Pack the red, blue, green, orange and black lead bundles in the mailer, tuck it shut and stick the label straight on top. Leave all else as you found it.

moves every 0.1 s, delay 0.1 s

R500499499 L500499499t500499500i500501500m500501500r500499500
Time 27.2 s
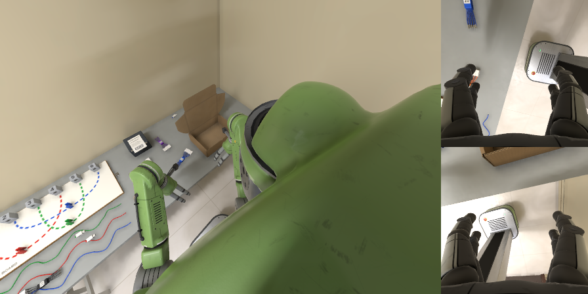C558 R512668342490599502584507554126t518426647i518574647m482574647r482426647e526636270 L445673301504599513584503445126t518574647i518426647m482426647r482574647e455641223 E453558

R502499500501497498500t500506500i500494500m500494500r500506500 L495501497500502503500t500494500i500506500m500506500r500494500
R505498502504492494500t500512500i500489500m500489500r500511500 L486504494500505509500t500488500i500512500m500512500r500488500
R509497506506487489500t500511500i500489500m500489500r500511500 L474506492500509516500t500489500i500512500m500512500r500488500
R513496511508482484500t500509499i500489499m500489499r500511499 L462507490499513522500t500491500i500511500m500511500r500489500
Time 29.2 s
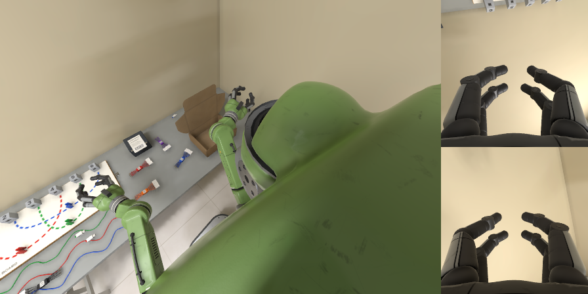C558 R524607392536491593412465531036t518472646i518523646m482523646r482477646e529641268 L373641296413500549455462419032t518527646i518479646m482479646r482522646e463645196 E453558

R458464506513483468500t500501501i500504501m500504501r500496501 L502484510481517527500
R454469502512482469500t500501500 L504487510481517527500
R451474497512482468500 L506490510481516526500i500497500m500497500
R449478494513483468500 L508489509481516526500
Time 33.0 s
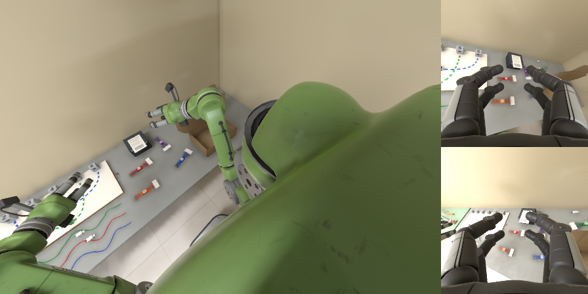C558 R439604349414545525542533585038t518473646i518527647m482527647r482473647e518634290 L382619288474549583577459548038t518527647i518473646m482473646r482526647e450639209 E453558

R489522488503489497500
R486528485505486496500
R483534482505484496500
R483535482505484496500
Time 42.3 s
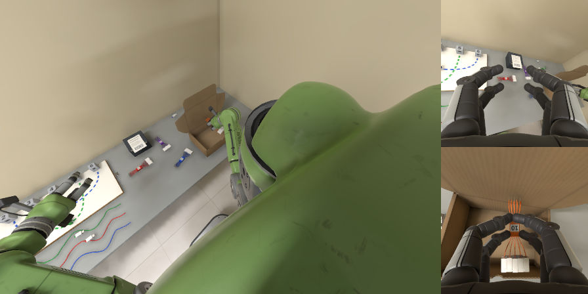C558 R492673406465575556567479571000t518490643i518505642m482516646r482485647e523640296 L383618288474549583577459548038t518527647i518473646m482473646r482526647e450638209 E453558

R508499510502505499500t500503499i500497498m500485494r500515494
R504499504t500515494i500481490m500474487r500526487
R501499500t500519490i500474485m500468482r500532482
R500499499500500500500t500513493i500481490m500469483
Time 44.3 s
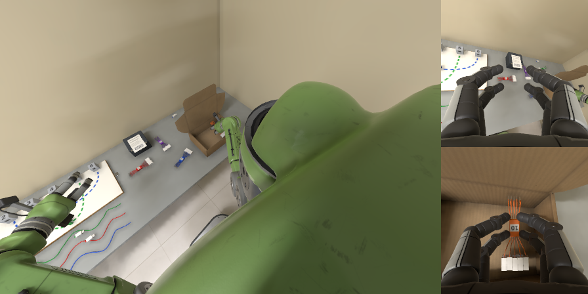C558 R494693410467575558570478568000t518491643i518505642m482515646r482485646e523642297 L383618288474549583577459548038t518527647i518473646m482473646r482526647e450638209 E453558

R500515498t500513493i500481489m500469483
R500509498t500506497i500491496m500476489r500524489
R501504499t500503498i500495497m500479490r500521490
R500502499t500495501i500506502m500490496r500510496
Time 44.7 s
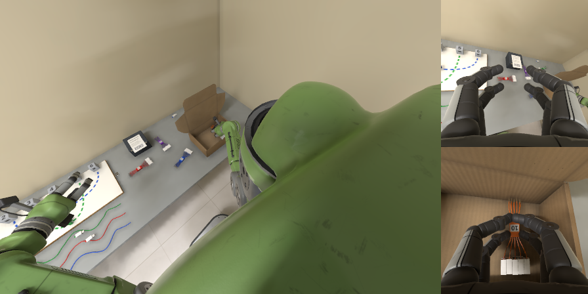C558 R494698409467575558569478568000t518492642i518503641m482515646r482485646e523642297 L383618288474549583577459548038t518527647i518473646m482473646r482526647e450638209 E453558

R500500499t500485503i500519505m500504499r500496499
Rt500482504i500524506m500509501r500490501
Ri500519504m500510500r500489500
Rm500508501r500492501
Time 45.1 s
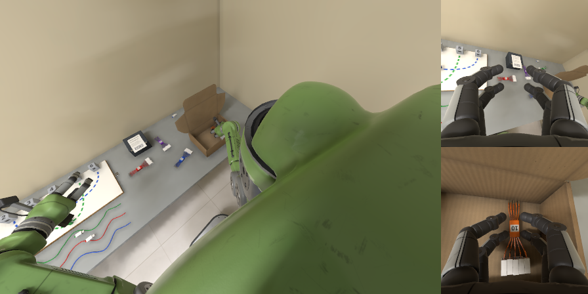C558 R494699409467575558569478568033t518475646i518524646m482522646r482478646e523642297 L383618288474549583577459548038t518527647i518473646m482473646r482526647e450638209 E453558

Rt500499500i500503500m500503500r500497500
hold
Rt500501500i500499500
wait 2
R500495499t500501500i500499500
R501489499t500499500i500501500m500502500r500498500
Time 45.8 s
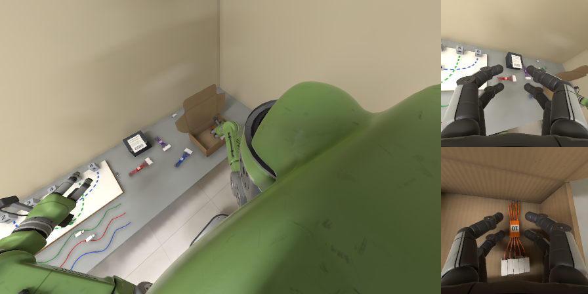C558 R494698409467575558569478568036t518474646i518526646m482525646r482475646e523642297 L383618288474549583577459548038t518527647i518473646m482473646r482526647e450638209 E453558

R501479497
R502469496
R503463494
R505459494
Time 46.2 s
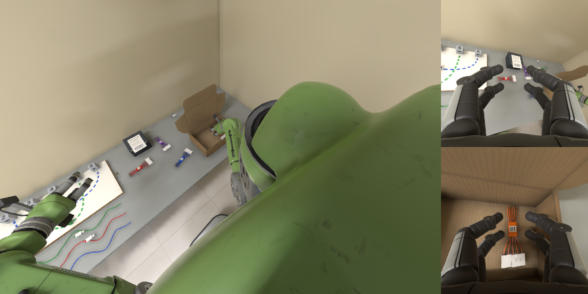C558 R495688408467575558570478568037t518473646i518527647m482527647r482473646e524641295 L383618288474549583577459548038t518527647i518473646m482473646r482526647e450638209 E453558

R506460494
R506465494
R505475496
R503484498
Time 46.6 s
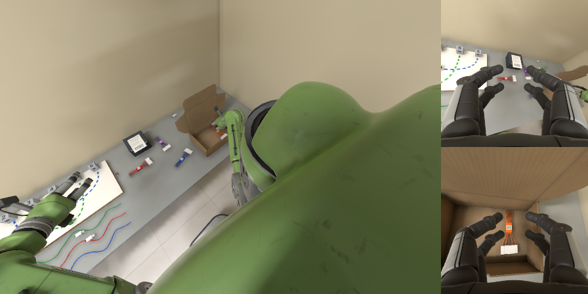C558 R497672406467575558570478568037t518473646i518527647m482527647r482473646e524640294 L383618288474549583577459548038t518527647i518473646m482473646r482526647e450638209 E453558

R501492499
R501497499
hold
hold
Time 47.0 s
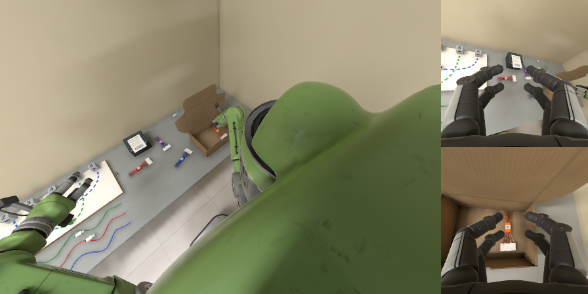C558 R498669406467575558570478568037t518473646i518527647m482527647r482473646e524640294 L383618288474549583577459548038t518527647i518473646m482473646r482526647e450638209 E453558

hold
hold
R500500499
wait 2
R500499498
hold
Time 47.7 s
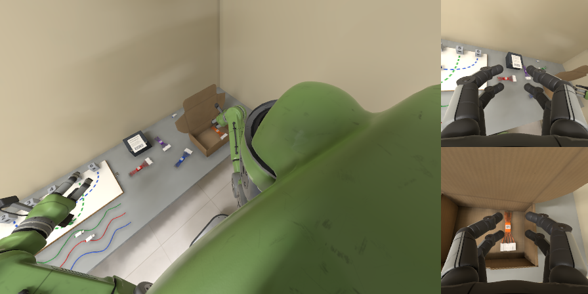C558 R498670405467575558570478568037t518473646i518527647m482527647r482473646e524640294 L383618288474549583577459548038t518527647i518473646m482473646r482526647e450638209 E453558

R500499499
B502500497
B507501488
B514502474
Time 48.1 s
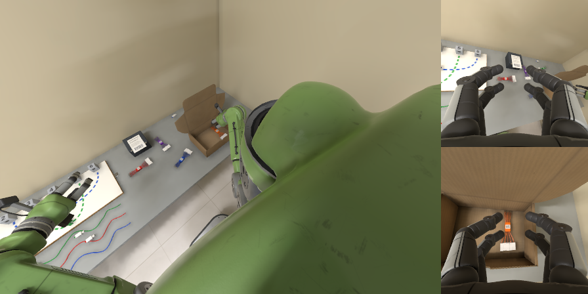C558 R497669406467575558570478568037t518473646i518527647m482527647r482473646e523640295 L382618289474549583577459548038t518527647i518473646m482473646r482526647e450638210 E453558

B521503461
B527504450
B533504441
B537504434
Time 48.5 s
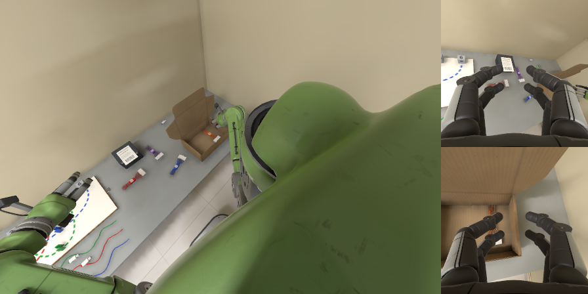C558 R497669406467575558570478568037t518473646i518527647m482527647r482473646e524640295 L382618289474549583577459548038t518527647i518473646m482473646r482526647e450638210 E453558

B539504429
B540504426
B540504427
B539504431
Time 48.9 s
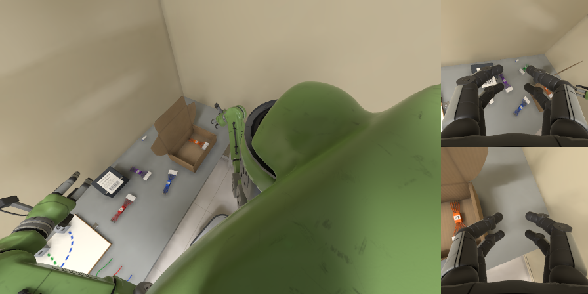C558 R498669406467575558569478568037t518473646i518527647m482527647r482473646e525640294 L383619288474549583577459548038t518527647i518473646m482473646r482526647e451638209 E453558

B536504435
B531504443
B526503452
B519502464
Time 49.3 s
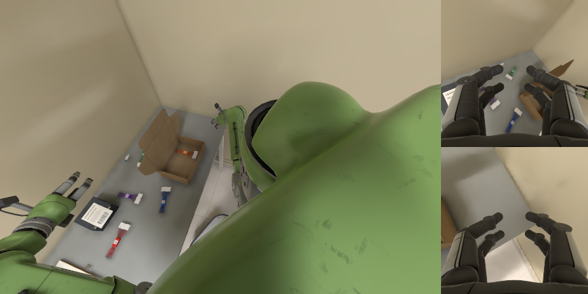C558 R498670405467575558569478568037t518473646i518527647m482527647r482473646e525640294 L383619288474549583577459548038t518527647i518473646m482473646r482526647e451638208 E453558

B512502477
hold
hold
hold
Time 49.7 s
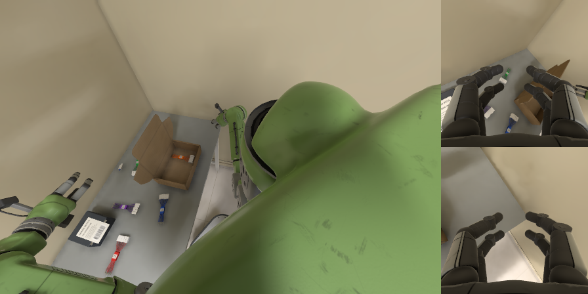C558 R498669405467575558570478568037t518473646i518527647m482527647r482473646e525640293 L383618288474549583577459548038t518527647i518473646m482473646r482526647e451638208 E453558

hold
L499500500500501500500
hold
hold
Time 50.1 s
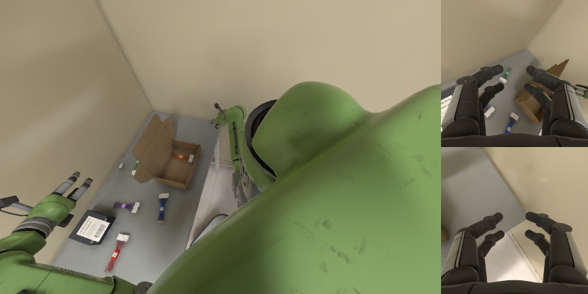C558 R497670406467575558569478568037t518473646i518527647m482527647r482473646e524640295 L382618288475549584578459548038t518527647i518473646m482473646r482526647e450638209 E453558

hold
L501499498
hold
E501500
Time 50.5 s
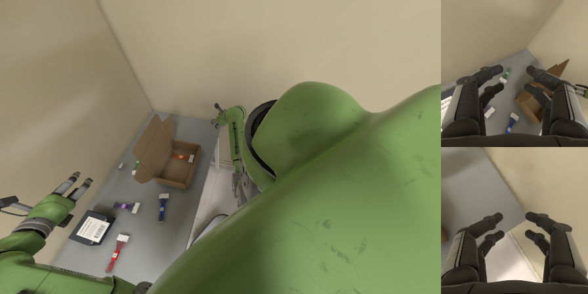C558 R498669406467575558570478568037t518473646i518527647m482527647r482473646e524640294 L383618288475549584578459548038t518527647i518473646m482473646r482526647e450638209 E453558

E516498
E544495
E578492
E606489
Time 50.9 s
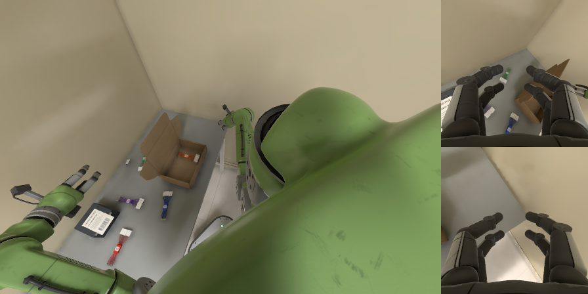C557 R524670404476575562579478557037t518473646i518527647m482527647r482473646e533640290 L392619306488549586584459535038t518527647i518473646m482473646r482526647e447639217 E462557

E620487
E617487
E596490
E563493
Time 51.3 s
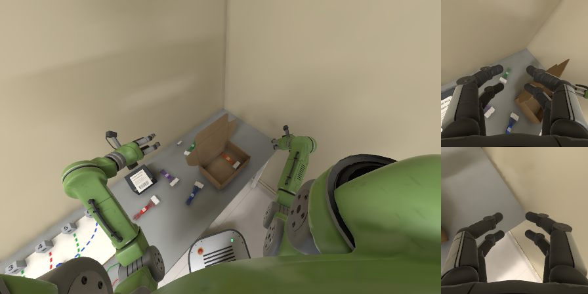C554 R603671371509575566597478512037t518473646i518527647m482527647r482473646e556641267 L440619348530549582591459491038t518527647i518473646m482473646r482526647e446639244 E490554

hold
hold
hold
hold
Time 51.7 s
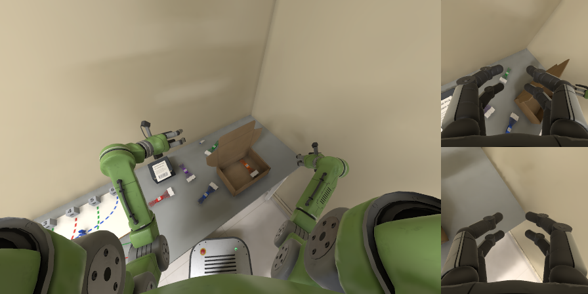C554 R618671359516575564597478501037t518473646i518527647m482527647r482473646e560641260 L453620354539549578589459481038t518527647i518473646m482473646r482526647e447640250 E497553

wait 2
L502504496500501501500
L505511493499503503500
L508519489499505505500
L511526485498507506500
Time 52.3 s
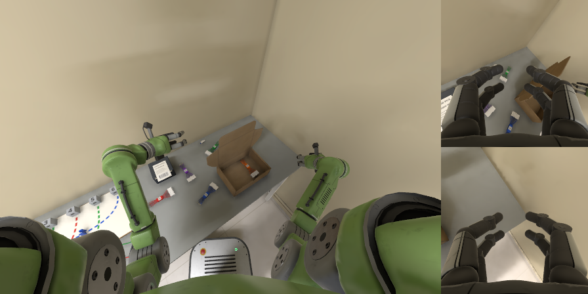C554 R618671359516575564597478501037t518473646i518527647m482527647r482473646e560641260 L455623352540551576590462478038t518527647i518473646m482473646r482526647e449641246 E497553

L515532482498508508500
L517537480497509509500
L518540478497510510500
L518541478497511511500
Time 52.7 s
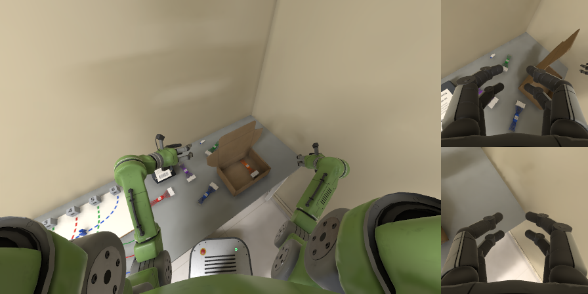C554 R618671359516575564597478501037t518473646i518527647m482527647r482473646e560641260 L462638344542559569591472468038t518527647i518473646m482473646r482526647e452642236 E497553

L519543477497511511500
L519543477497511510500
L518540478497510510500
L517538479497509510500
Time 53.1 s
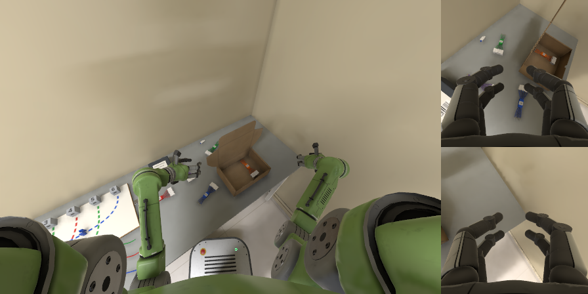C554 R618671359516575564597478501037t518473646i518527647m482527647r482473646e560641260 L471658334542569559588485454038t518527647i518473646m482473646r482526647e452642225 E497553

L517538479497510509500
L517538480497510509500
L516539482498509509500
L515539484498508507500
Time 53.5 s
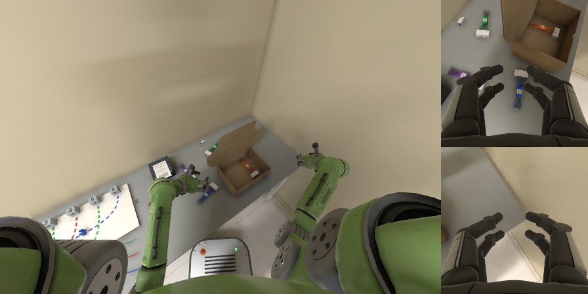C554 R618671359516575564597478501037t518473646i518527647m482527647r482473646e560641260 L478675326539577550581496442038t518527647i518473646m482473646r482526647e449642218 E497553

L511534490498505505500
L507526495499503503500
L504518498
L501509500
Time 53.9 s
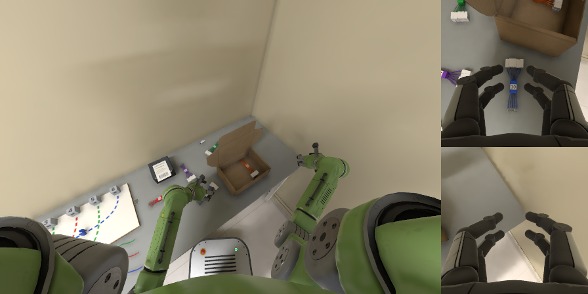C554 R618671359516575564597478501037t518473646i518527647m482527647r482473646e560641260 L483689322537581545577500436038t518527647i518473646m482473646r482526647e447642218 E497553

L500504500
hold
hold
hold
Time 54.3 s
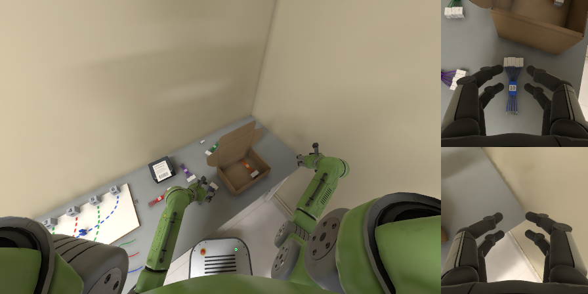C554 R618671359516575564597478501037t518473646i518527647m482527647r482473646e560641260 L483691322537581545577500437038t518527647i518473646m482473646r482526647e447643218 E497553

hold
L499499499
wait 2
L499505500
L498511500
L498516501
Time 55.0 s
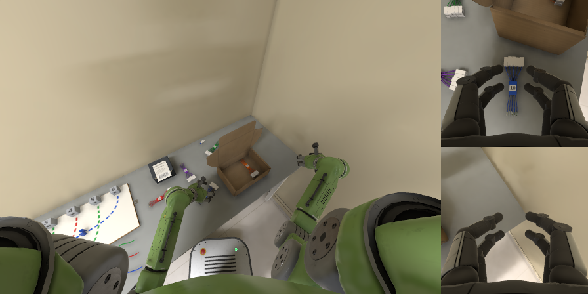C554 R618671359516575564597478501037t518473646i518527647m482527647r482473646e560641260 L483693323538581545577500436038t518527647i518473646m482473646r482526647e447643218 E497553

L499520501500499500500t500497500i500502500m500502500r500497500
L500519501t500491500i500508500m500508500r500491500
L501515501t500488500i500512500m500512500r500487500
L500511500t500488500i500512500m500512500r500489500
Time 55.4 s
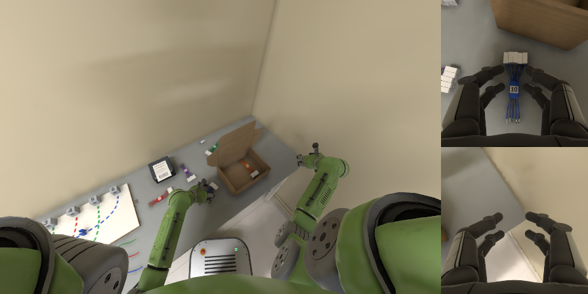C554 R618671359516575564597478501037t518473646i518527647m482527647r482473646e560641260 L483701323537581545578500437025t518520647i518479647m482479647r482520647e447644219 E497553

L500507500t500494500i500505500m500505500r500494500
Lt500497500i500505500m500501500r500499500
Lt500496498i500506498m500507497r500492497
Lt500490495i500515494m500517493r500483493
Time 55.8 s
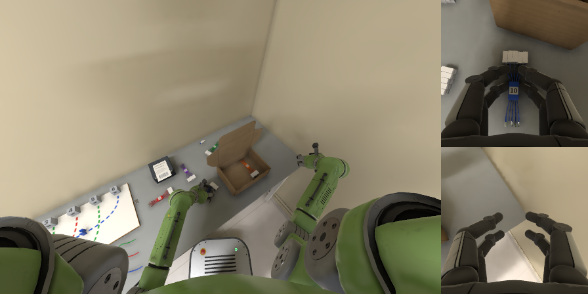C553 R618671359516575564597478501037t518473646i518527647m482527647r482473646e560641261 L483702324537581546578500437010t518513647i518487646m482483647r482516647e447644220 E497553

Lt500485492i500521489m500525489r500475488
Lt500487494i500518490m500525489r500474488
Lt500493496i500511494m500522490r500477490
Lt500501500i500501500m500512496r500487496
L499500498t500506502i500492503m500504499r500495499
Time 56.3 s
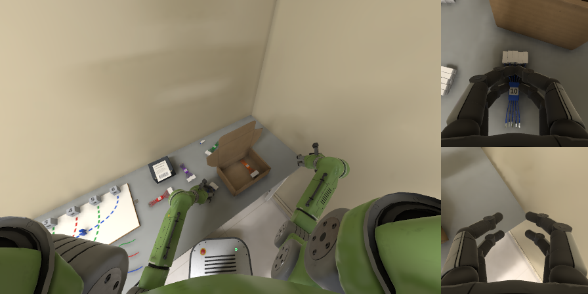C553 R618671359516575564597478501037t518473646i518527647m482527647r482473646e560641261 L483702324537581546578500437000t518507643i518495642m482484646r482515646e447644220 E497553

L498495497
L497486496
L497475496t500494497i500508496m500516494r500484493
L497465494t500485493i500521489m500527488r500473487
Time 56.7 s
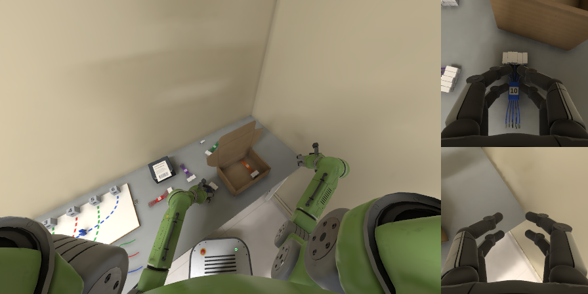C554 R618671359516575564597478501037t518473646i518527647m482527647r482473646e560641260 L482697322537581546578500437005t518510645i518489645m482484646r482515646e447643218 E497553

L497458494500500501500t500482491i500525486m500532484r500468483
L496457495t500490495i500515492m500527487r500472486e500499499
L497460496t500497498i500506497m500518492r500481492e501500502
L498469497t500504501i500496502m500508497r500491497e501499503
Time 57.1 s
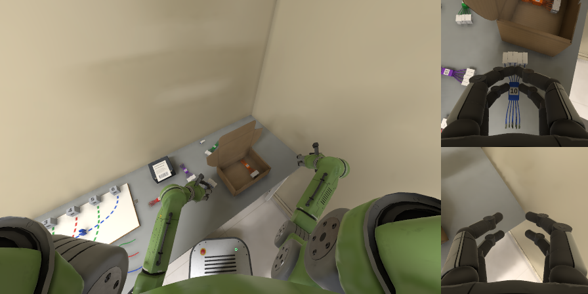C554 R618670359516575564597478501037t518473646i518527647m482527647r482473646e560641261 L481678321536581546578501437000t518506643i518495642m482485646r482515646e447641217 E497553

L498480498t500507502i500491503m500504499r500495499e501499502
L499490499t500506502m500504499e501500502
Lt500500501i500499500m500510497r500490496e500500501
Lt500489496i500515494m500522491r500478490
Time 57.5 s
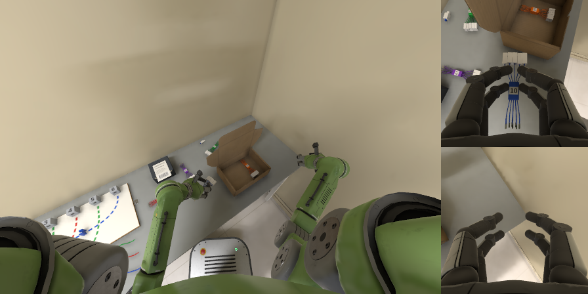C554 R618671359516575564597478501037t518473646i518527647m482527647r482473646e560641260 L481673320536581546578501437008t518512645i518488644m482483646r482515647e447641218 E497553

Lt500481490i500526486m500532483r500468482
Lt500485492
L501500500t500492496i500512494m500525488r500475488
L505500502500501500500t500500499i500502499m500515494r500484494
